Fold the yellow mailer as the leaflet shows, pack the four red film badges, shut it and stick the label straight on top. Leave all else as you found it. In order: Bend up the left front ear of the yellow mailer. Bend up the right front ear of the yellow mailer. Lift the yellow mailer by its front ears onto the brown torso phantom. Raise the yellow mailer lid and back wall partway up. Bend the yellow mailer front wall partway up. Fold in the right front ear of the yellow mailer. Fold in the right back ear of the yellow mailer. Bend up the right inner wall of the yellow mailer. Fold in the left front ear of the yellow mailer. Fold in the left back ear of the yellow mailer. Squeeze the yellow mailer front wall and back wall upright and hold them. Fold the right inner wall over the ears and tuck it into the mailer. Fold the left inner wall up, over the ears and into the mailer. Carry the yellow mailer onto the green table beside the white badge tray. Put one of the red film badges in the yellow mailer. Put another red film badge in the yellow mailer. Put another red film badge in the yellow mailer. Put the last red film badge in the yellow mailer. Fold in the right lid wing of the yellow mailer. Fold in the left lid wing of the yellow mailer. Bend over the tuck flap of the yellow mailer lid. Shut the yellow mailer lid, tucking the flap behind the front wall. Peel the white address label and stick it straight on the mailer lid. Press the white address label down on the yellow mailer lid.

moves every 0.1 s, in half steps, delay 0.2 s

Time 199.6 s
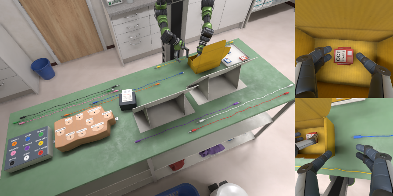C554 R550740524530591472411516458059t500461646i512538646m488538647e509692619 L597754527528584453407510463061t500540645i512462647m488461647e611692644

L575444542467504481500
L610462557474504485500
L636476568480502489500
L648484570486502492500
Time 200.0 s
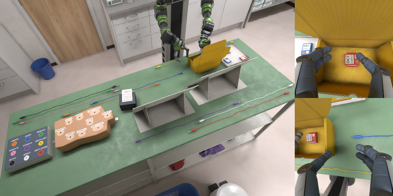C554 R550740525530591472411516458059t500461646i512538646m488538647e509692619 L608743532535570438408514464061t500540645i512462647m488462647e613692659

L654490560494500496500
L655494540504498502500
L661496517514498506500
L664496499520498509500
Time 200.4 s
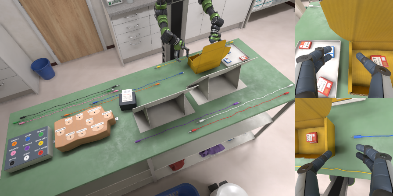C554 R550739525530591472411516458059t500461646i512538646m488538647e509692619 L633741542536567434408514464061t500540645i512462647m488462647e609691668

L668500489524496511500
L666504487524496513500
L658528489526496515500
L650564494528496515500
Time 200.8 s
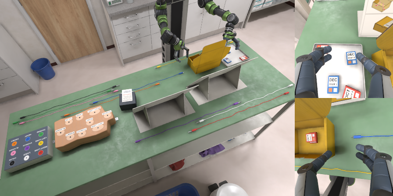C554 R550740524530591472411516458059t500461646i512538646m488538647e509692619 L660741541532576443407512465061t500540645i512462647m488462647e612692652

L618574499526496513500
L572554502
hold
hold
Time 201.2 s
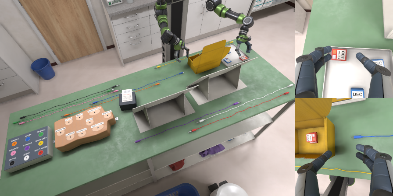C554 R550740524530591472411516458059t500461646i512538646m488538647e509692619 L681752541526585455407510465061t500540645i512462647m488462647e626690637

hold
L498498502
L500502500
L504524500500498500500
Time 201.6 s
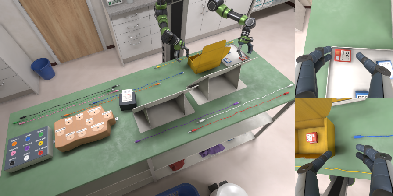C554 R550739525530591472411516458059t500461646i512538646m488538647e509692619 L682753541526586456407510464061t500540645i512462647m488462647e627690636

L506546502
L504554504500498500500
L502546504
L498526502
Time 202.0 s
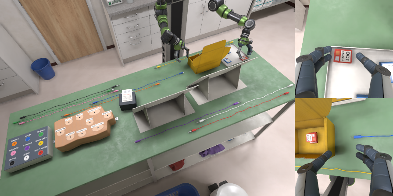C554 R550740524530591472411516458059t500461646i512538646m488538647e509692619 L682759541526586456407510463061t500540645i512462647m488462647e628690635

L498512502m500499500
hold
Lm500498500
hold
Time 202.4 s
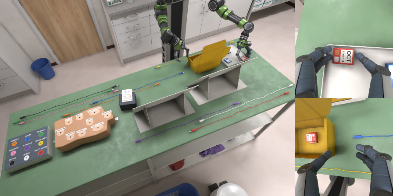C554 R550740525530591472411516458059t500461646i512538646m488538647e509692619 L682762541526586456408510463060t500540645i512462647m488463647e629689634

Lm500497500
Lt500495500i500505500m500505500
hold
Lt500495500i500505500
Lt500495500i500504500m500504500
Lt500495499
Lt500491498i500506499m500507499
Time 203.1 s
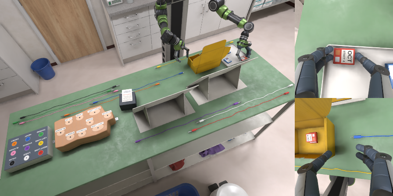C554 R550740524530591472411516458059t500461646i512538646m488538647e509692619 L682762541526586456407510463052t500536646i512467647m488466647e629689634

Lt500487497i500508498m500511498
hold
Lt500488498i500507499m500515497
hold
Lt500491499i500501500m500513498
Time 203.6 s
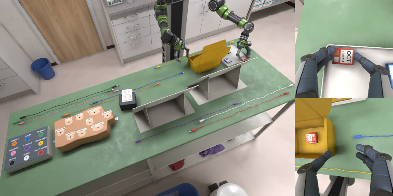C554 R550740524530591472411516458059t500461646i512538646m488538647e509692619 L682762541526586456408510463045t500532644i512475645m488465647e629689634

Lt500493499i500498500m500511498
Lt500495500i500496501m500510499
Lt500497500i500496501m500509499
L500494502i500496501m500508499
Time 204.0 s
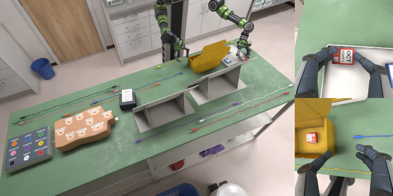C554 R550740525530591472411516458059t500461646i512538646m488538647e509692619 L682762541527586456408510463045t500533645i512476645m488465647e629689634

L500472502
L496444502t500495499i500499500m500510498
L476416503494500496500t500494499i500501500m500511498
L450402503486502492500t500493499
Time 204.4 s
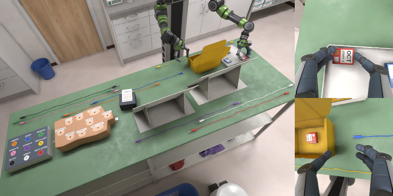C554 R550740524530591472411516458059t500461646i512538646m488538647e509692619 L682759541526586456408510463047t500533645i512473646m488465647e628690635

L404408505480502489500i500502500
L366424506476504487500
L340452511474504485500t500494499m500509499
L332476517474504487500i500499500
